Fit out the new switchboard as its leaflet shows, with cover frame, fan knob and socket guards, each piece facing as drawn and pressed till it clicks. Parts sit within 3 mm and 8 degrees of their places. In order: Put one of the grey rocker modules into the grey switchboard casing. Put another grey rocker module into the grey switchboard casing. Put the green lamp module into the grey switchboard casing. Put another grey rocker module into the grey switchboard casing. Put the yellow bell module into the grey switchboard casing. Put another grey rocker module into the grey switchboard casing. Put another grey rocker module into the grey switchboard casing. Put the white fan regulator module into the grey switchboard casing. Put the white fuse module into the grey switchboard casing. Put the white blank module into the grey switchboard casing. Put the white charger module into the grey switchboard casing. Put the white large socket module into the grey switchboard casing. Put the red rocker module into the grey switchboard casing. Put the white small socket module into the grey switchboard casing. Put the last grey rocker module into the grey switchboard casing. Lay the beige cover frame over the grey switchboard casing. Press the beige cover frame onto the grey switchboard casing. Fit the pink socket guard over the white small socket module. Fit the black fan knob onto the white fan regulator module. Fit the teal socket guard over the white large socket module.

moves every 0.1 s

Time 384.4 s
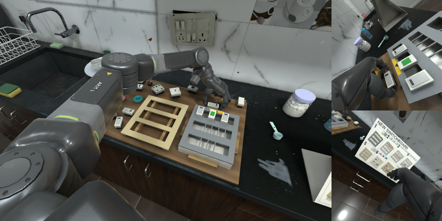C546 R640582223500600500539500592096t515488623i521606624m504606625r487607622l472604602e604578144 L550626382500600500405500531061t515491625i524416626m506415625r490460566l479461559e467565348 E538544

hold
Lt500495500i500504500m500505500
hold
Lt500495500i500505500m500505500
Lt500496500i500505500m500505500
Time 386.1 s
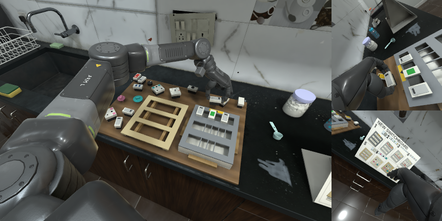C546 R641582223500600500539500592096t515488623i521606624m504606625r487607622l472604602e604578144 L550614380499600500401499513043t515483624i524426626m506425625r491460559l479460554e461558349 E538544

L498477485500467500500r500499497l500499498e475462499
L499489484500467499500e483465498
L499496484500468499500
L499499484499469500500r499499499l500499499e497479497
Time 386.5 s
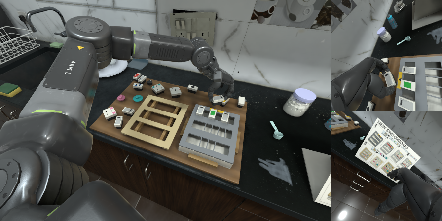C546 R640581223500600500539500592096t515488623i521606624m504606625r487607622l472604602e604577144 L550609373500600501405500468043t515483624i524426626m506425625r491459557l479459552e453544348 E538544

L499498485499469500500e499489498
L499500486499468500500e502504501
Re500501501 L499501485500466499500r500499499l500500499e507510502
L500497484501462499500
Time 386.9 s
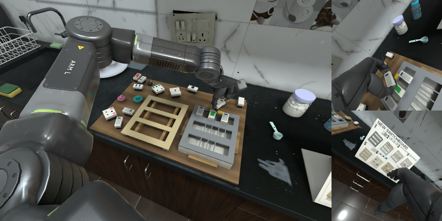C546 R641582223500600500539500592096t515488623i521606624m504606625r487607622l472604602e604578144 L550610367500600500429500429043t515483624i524426626m506425625r490458556l478458551e454544348 E538544

L500500484500463500500
L500503487500469500500
L499506491500479500500
L499508495500489500500
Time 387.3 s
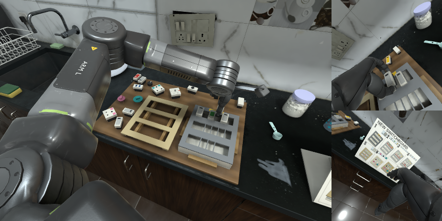C546 R640582223500600500539500592096t515488623i521606624m504606625r487607622l472604602e604578144 L550612362500600500461500408043t515483624i524426626m506425625r490458556l478458551e462544349 E538544

L499506499500495500500
hold
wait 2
L499500500t502473494i498514497m500513496r500499500
L499501500t502468491i498517496m500516495
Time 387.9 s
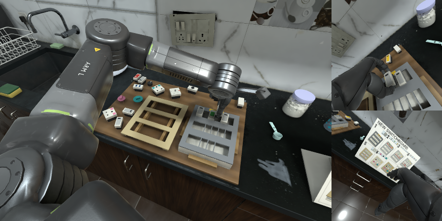C546 R641582223500600500539500592096t515488623i521606624m504606625r487607622l472604602e604578144 L550613362500600500463501407043t515483624i524426626m506425625r490458556l478458551e464545349 E538544

L500502499499501500500t502467491
L500503499
L500504500
L499505500
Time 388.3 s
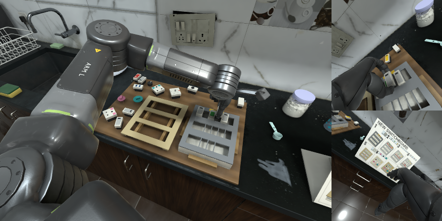C546 R640582223500600500539500592096t515488623i521606624m504606625r487607622l472604602e604578144 L550614361500600500462500407042t514483624i524426625m507426625r490457556l478458551e464546349 E538544

L499506500
L499506500
L499505501
L499505501e501500500
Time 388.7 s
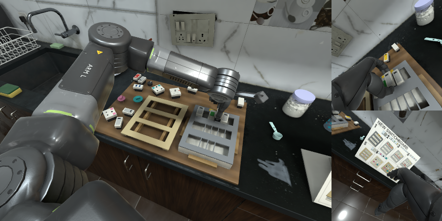C546 R640582223500600500539500592096t515488623i521606624m504606625r487607622l472604602e604578144 L550617361500600500463500407042t514483624i524426625m507426625r490457556l478458551e464547349 E538544

L499505501e501500500
L499504500t504467491e501501500
L499504500e501502500
L499506500e502502500
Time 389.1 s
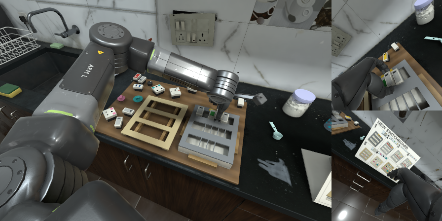C546 R640582223500600500539500592096t515488623i521606624m504606625r487607622l472604602e604578144 L550618362500600500462500407042t515483624i524426625m507426625r490457556l478458551e465547349 E538544

L499507500
L499508500500500500500
L499507501
L499508501
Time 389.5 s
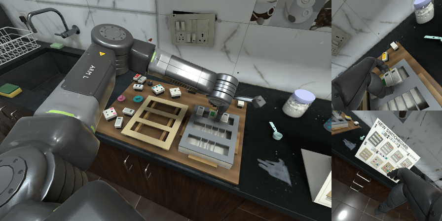C546 R640582223500600500539500592096t515488623i521606624m504606625r487607622l472604602e604578144 L550620362501600500462500407042t515483624i524426625m507426625r490457556l478458551e465548349 E538544

L498509501
L498510500
L498512500
L499514501
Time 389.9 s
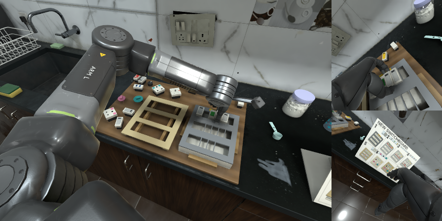C545 R641582223500600500539500592096t515488623i521606624m504606625r487607622l472604602e604578145 L550621362501600501462501407042t515483624i524426625m507426625r490457556l478458551e465549349 E538544

L499515501
L498515500
L498517500
L498519501
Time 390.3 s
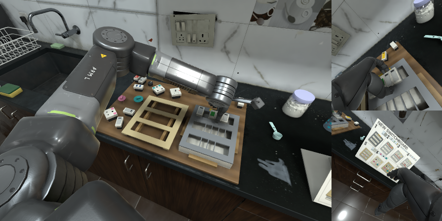C545 R641582223500600500539500592096t515488623i521606624m504606625r487607622l472604602e604578145 L551622362501600500462501407042t514483624i523426625m507426625r490457556l478458551e466550350 E538544

L501501502500500500500
L500501502
hold
hold
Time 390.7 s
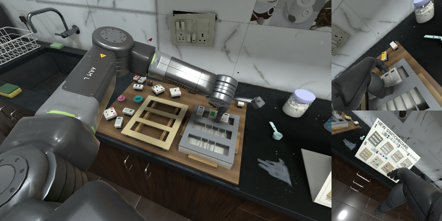C546 R641582223500600500539500592096t515488623i521606624m504606625r487607622l472604602e604578144 L550621362501600500462500407042t514483624i523427625m507426625r490457556l478458551e465550349 E538544

hold
hold
L500500502t501482497i499508499m500508498
L500499502t501500500i500501500m500501500
Lt500501500i500499500m500499500
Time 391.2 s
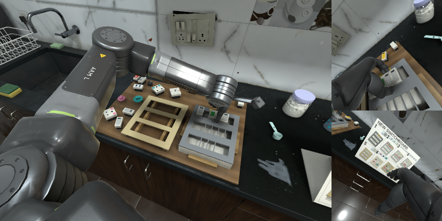C546 R641582223500600500539500592096t515488623i521606624m504606625r487607622l472604602e604578144 L550621362501600500462501407044t514485624i523426626m507426625r490457556l478458551e465550349 E538544

Lt500501500i500498500m500498500
Lt500501500i500497500m500497500
L499499500t500501500i500497500m500497500
L499493500t501506500i500492500m500492500r500502503l500501503
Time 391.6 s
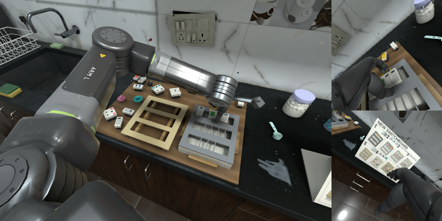C546 R640582223500600500539500592096t515488623i521606624m504606625r487607622l472604602e604578144 L550621362501600500462501407050t514487624i524423626m507423625r490457556l478458551e465550349 E538544

L500486502r500503504
L502481506500502500500t501503500i500494500r500500505l501502506
L506482513500505500500r500501503l500501504
L511488525500509500500t500499500l500500503e503493499
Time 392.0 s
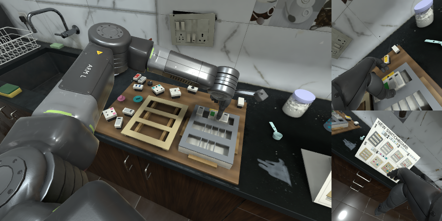C546 R640582223500600500539500592096t515488623i521606624m504606625r487607622l472604602e604578144 L552615364501600500460501409061t515492624i524416626m507416625r490459561l478460556e464547349 E538544

L517495537500513501500t500499500r500500502l500500502
L522501547500517501500r500500502
L524505551500518500500
L520512545500516500500r500500502l501500501
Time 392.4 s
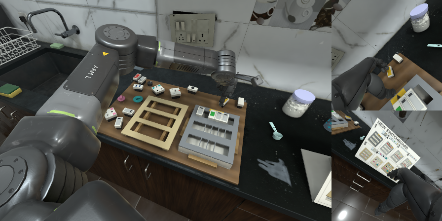C546 R641582223500600500539500592096t515488623i521606624m504606625r487607622l472604602e604578144 L560615382500600500441500419060t515491624i524416626m507416625r490459563l478460558e469549349 E538544

L515517533501512500500r500500502
L508518519501507499500r500500502
L504512509501503499500l500501501e506507498
L500507503e503502499
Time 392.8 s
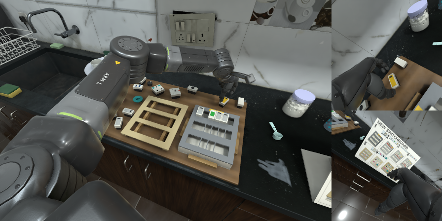C546 R641582223500600500539500592096t515488623i521606624m504606625r487607622l472604602e604578144 L564621391500600500432500427060t515491624i524416626m507416625r490460565l479461559e474555348 E538544

hold
hold
hold
hold
L498502500499500500500
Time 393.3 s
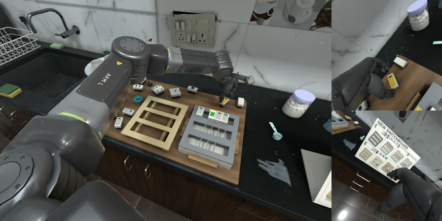C546 R641583223500600500539500592096t515488623i521606624m504606625r487607622l472604602e604578144 L564622391500600501432500427060t515491624i524416626m507416625r490460566l479461560e475555348 E538544

L498504499
L498508499
L498510500
L499510500
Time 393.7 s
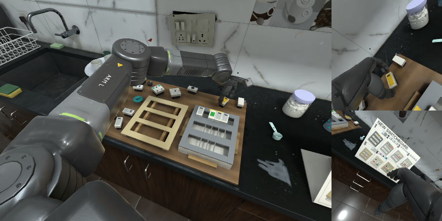C546 R641583223500600500539500592096t515488623i521606624m504606625r487607622l472604602e604578144 L564625391500600500432500427060t515491624i524416626m507416625r490460566l479461560e475557348 E538544

L499507500
hold
hold
hold
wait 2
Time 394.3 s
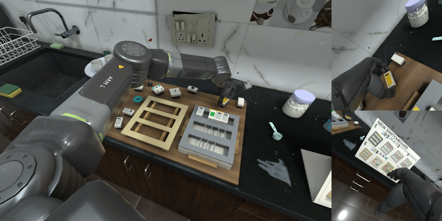C546 R641583223500600500539500592096t515488623i521606624m504606625r487607622l472604602e604578144 L564627391500600500432500427060t515491624i524416626m507416625r490460566l479461560e475558348 E538544

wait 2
Lt500495500i500504500m500505500
hold
Lt500495500i500505500m500505500
Lt500496500i500505500m500505500
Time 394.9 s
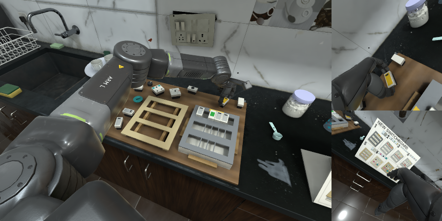C546 R641583223500600500539500592096t515488623i521606624m504606625r487607622l472604602e604578144 L564627391500600500432500427051t515486625i524420626m507421625r490460566l479461560e475558348 E538544

Lt500496500i500505500m500505500
Lt500496500i500505500m500505500
Lt500501500i500505500m500499500
Lt500499500i500501500m500501500
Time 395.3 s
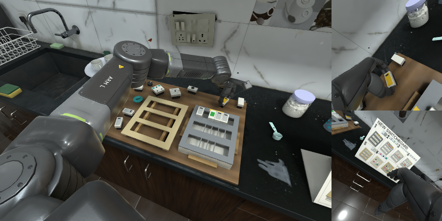C546 R641583223500600500539500592096t515488623i521606624m504606625r487607622l472604602e604578144 L564627391500600500432500427047t515486625i524425626m507424625r490460566l479461560e475558348 E538544

Lt500490499i500504499m500504499r500500499l500499499
Lt501480497i499507499m499509498r500500497l501500497
Lt502475495i499511498m499511497
Lt502477495r500500497l501499497
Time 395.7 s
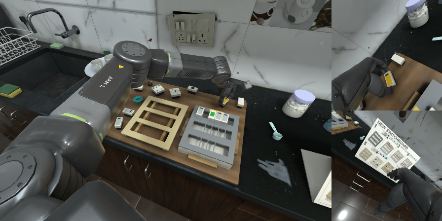C546 R641583223500600500539500592096t515488623i521606624m504606625r487607622l472604602e604578144 L564627391500600500432500427043t515483624i524425626m506425625r490460563l479461557e475558348 E538544

L499496499t502476495i499513498m500513497r500500497l501499497
L499489498
L498478492500498499500r500500497l500500498
L496468481500494500500e490476501
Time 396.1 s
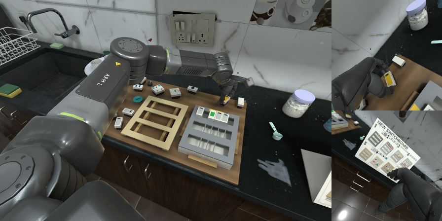C546 R640583223500600500539500592096t515488623i521606624m504606625r487607622l472604602e604578144 L564621389500600500433500425043t515483625i524426626m507425626r491460560l479460554e474556348 E538544

L495464467500489500500r499499497l500500498
L494466454500485500500
L494475447500483500500
L494486446500483500500r500499498l500499499
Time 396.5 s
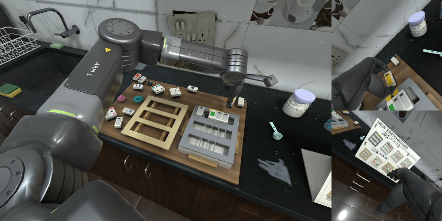C546 R641582223500600500539500592096t515488623i521606624m504606625r487607622l472604602e604578144 L562609370501600500450501413043t515483625i524426626m507425626r490459557l479460552e471545348 E538544

L494498454499486500500e511489496
L495505467499489500500e512495497
L497508480499493501500r500498499l500499499
L498509491
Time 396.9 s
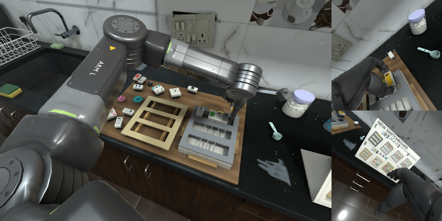C545 R640583223500600500539500592096t515488623i521606624m504606625r487607622l472604602e604578144 L561611358501600500463500407043t515483625i524426626m507426626r490457556l478459551e475543347 E538544

L499507497
hold
L499500500500500500500
L499499500
